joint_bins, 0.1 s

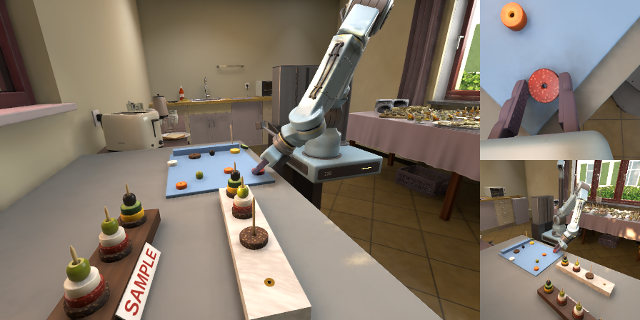R joints 12 38 -36 126 -57 33 -57, 286 -362 28, -43 -52 -74, -78 63 0, 38. Torso joints 483. Camera 903 -577 269, -92 22 -32, 24 97 -4

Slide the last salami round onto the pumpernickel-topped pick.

128 126 129 127 128 131 125 132 128
